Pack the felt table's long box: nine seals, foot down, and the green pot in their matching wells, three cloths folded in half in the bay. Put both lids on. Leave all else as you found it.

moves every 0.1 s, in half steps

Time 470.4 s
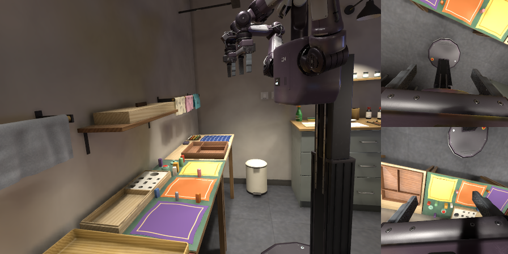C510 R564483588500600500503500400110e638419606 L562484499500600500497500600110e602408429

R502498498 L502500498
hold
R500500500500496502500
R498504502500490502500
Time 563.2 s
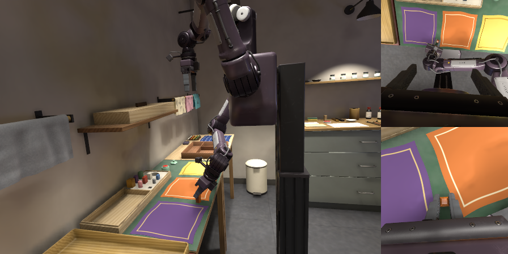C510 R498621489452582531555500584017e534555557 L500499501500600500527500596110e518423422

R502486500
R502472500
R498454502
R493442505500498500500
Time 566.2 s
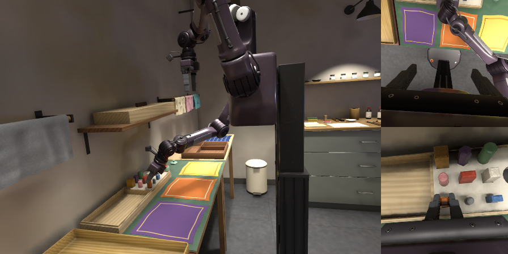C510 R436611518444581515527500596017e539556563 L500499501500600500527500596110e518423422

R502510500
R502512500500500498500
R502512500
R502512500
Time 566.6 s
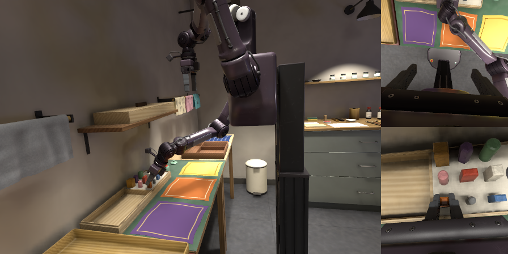C510 R435614518445582516527500596017e539556562 L500499501500600500527500596110e518423422

R502510500
R502506498
hold
R502500500
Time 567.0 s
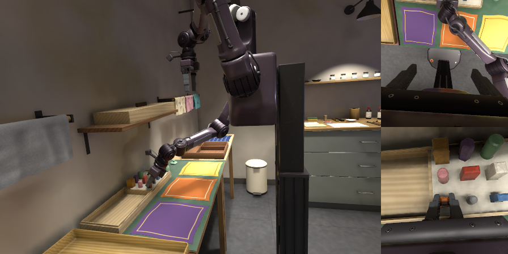C510 R436616518445582516527500596017e538556562 L500499501500600500527500596110e518423422

hold
hold
R502498500500500500513
hold
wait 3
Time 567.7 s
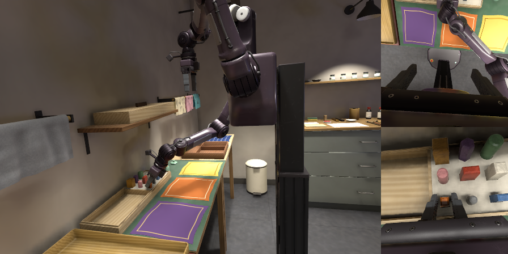C510 R435616518445582515527500596030e538556562 L500499501500600500527500596110e518423422

hold
hold
hold
R504488500500500502533
R506474501
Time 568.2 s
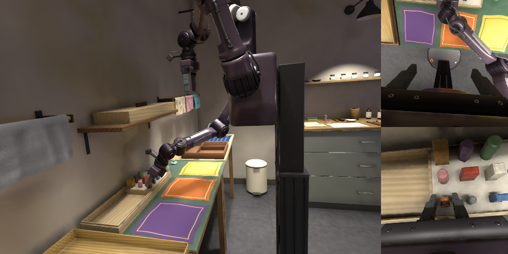C510 R436615518444582515527500596030e539556562 L500499501500600500527500596110e518423422

R508456501
R509444507
R516456536e528508521
R521476569500500502500
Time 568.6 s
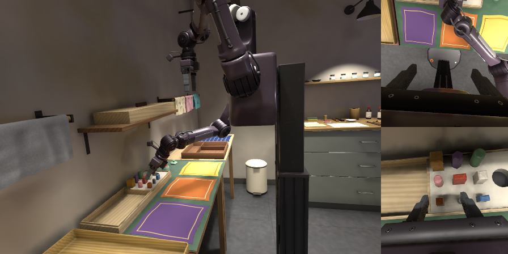C510 R438605523444582515526500596063e542557566 L500499501500600500527500596110e518423422

R525492587502500504500
R523496591
R522500593502500502500
R523498591502500504500e553500534
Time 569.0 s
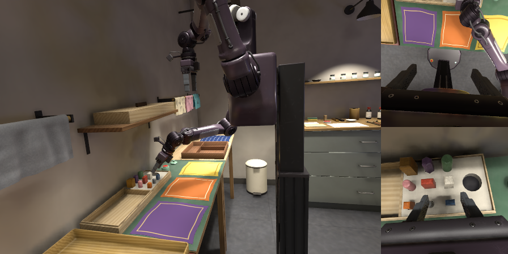C510 R443605544442580516526500596063e553557576 L500499501500600500527500596110e518423422

R523498589
R523500589502500504500
R519502590
R514506592502500504500
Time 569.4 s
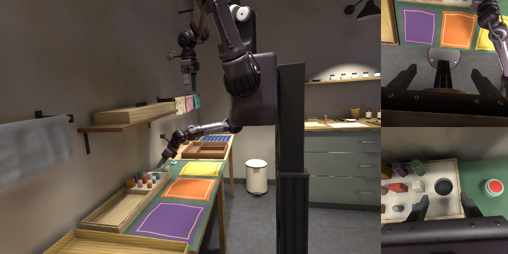C510 R447605564440578516526500597063e564556584 L501499501500600500527500596110e518423422

R509510589e526488521
R507514589e518490516
R501518589e508490515
R497520586500500502500
